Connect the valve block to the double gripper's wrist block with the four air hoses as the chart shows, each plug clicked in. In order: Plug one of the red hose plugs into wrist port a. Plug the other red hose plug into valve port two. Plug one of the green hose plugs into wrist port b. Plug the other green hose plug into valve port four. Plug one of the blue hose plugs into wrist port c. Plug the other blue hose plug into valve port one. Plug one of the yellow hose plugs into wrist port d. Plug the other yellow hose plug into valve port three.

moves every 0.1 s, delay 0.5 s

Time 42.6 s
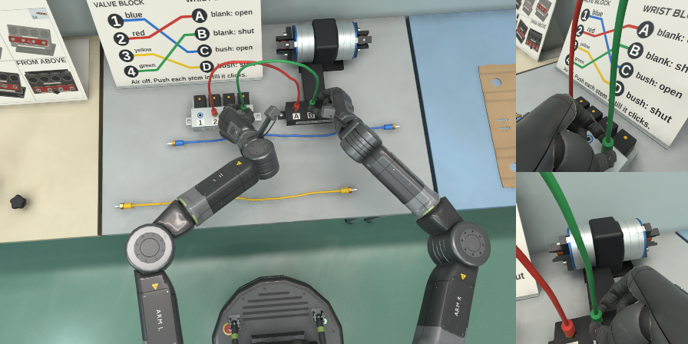C577 R538754355442578525540501592002t515536623i516560625m507545562r490543555l478542551e609723261 L491755352522577560592505460002t516466624i516442626m507455562r490457556l478458551e448709259

R499512498502500499500 L500511499501500502500
R499512499 L500511500501500502500t502471487
R499513498501500499500 L500513499501500502500
R499514499 L500515499
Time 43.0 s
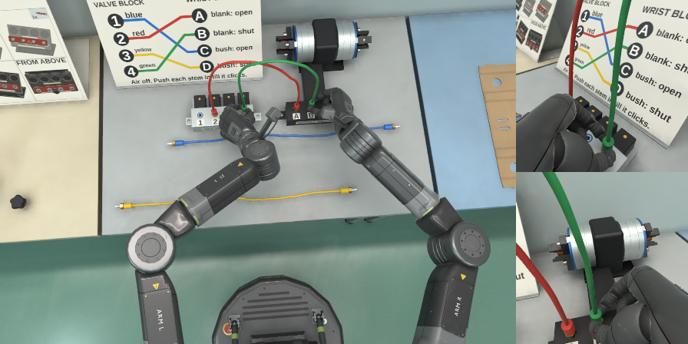C577 R538755355442577526540500592001t516536623i516559625m507545562r490543555l478542551e609723261 L492755351521576561591507460001t516465624i517442626m507455562r490457556l478458551e448709259

R499516499500500499500 L500516500499500501500
R498517500 L500516500
L500513500
hold
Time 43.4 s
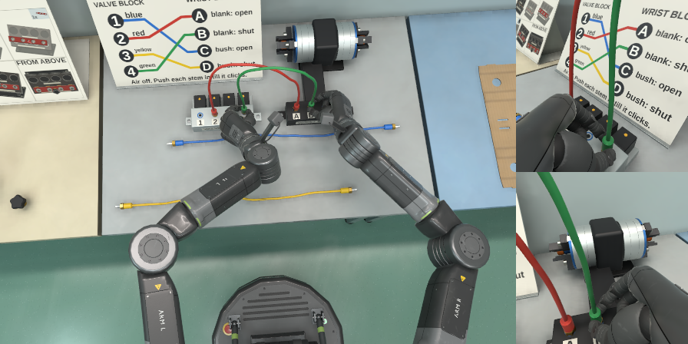C577 R538757355442576529540496592000t517537623i517560625m507545562r490543555l478542551e609726260 L492757351519575564591511460001t517464624i517441626m507455562r490457556l478458551e449711259

hold
hold
hold
hold
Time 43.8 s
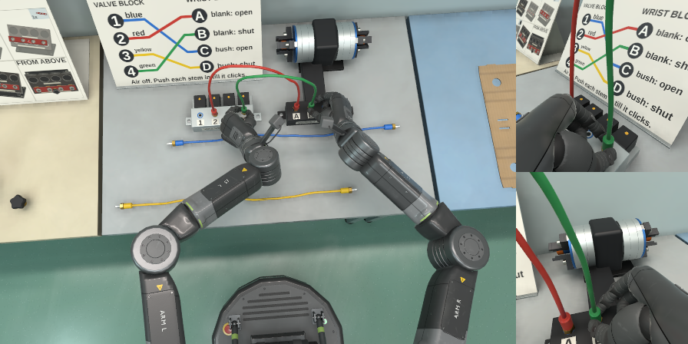C577 R538758355442576530540494591000t518537623i517560625m507545562r490543555l478542551e610727260 L492758351518574565591512461001t518464624i517441626m507455562r490457556l478458551e449712259

R498508500 L500508500
R498504500 L500505500
R498501500 L499501500e501496501
R498498500 L499498500
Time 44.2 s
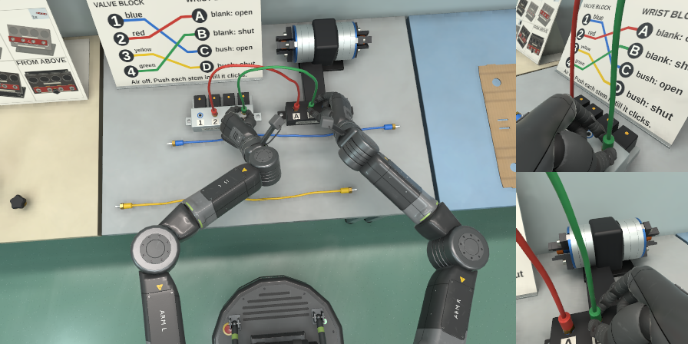C577 R538758355442576530540494591000t518537623i517560625m507545562r490543555l478542551e609727260 L492758351518574565591512461001t518464624i517441626m507455562r490457556l478458551e449712259

R498496500 L499497500
R498495500 L499496499t503471487
L499496499
R499496499 Lt502473489i505529486
Lt503472487i506531485
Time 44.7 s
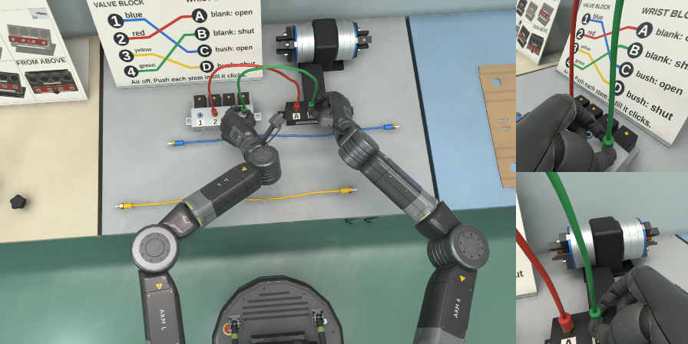C577 R538758355442576529540495591000t517537623i517560625m507545562r490543555l478542551e610726260 L492758351518575564591512461001t517464624i516441626m507455562r490457556l478458551e449711259

Lt503470486i506532484
Rt503520492i503479491 Lt503477490i505525489
R499497498t501507498i501492498 L499498499t501492498i502509498
R499499498t500499500i500501500 L499499499t500501500i500499500
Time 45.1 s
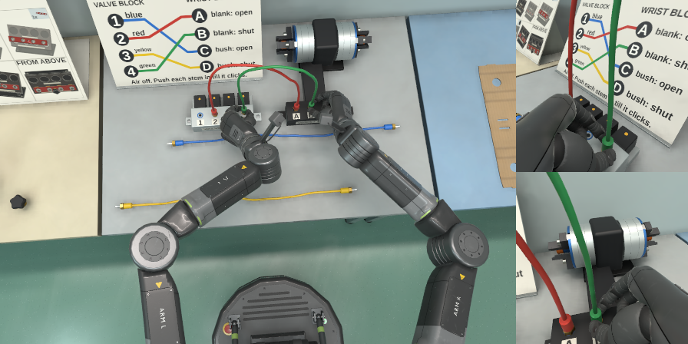C577 R538757355443577528540496591001t516537623i516560625m507545562r490543555l478542551e609726260 L492758351518576563591511460001t517464624i516441626m507455562r490457556l478458551e449710259

Rt500499500i501501500 Lt500501500i500499500
Rt500498500i500501500 L499500499t501501500i500498500
Rt500498500i500501500 Lt501501500i500498500
Rt500493500i500505500m500500502r500499501l500499501 Lt501505499i500495499m500500502r500501501l500501501
Rt500492501i500507500m500497504r500497503 Lt500509499i500492499m500503504r500501502
Ri499505500m500499508r500499505l501498505 Lt499507500i499494499m500501505r500502506l501502505
